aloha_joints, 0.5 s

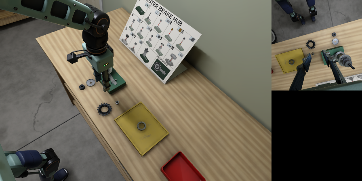R joints 1 26 11 105 -6 49 14, 499 64 1016, 0 0 -100, 2 100 0, 49. Torso joints 412. Base. Camera 317 -296 1573, 40 37 -84, 77 -64 8
[0.020, 0.448, 0.192, 1.839, -0.103, 0.861, 0.245, 0.35, 0.412, 0.000, 0.000, 0.000]

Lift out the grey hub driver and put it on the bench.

[-0.145, 0.617, 0.202, 1.438, -0.124, 1.099, 0.392, 0.35, 0.412, 0.000, 0.000, 0.000]
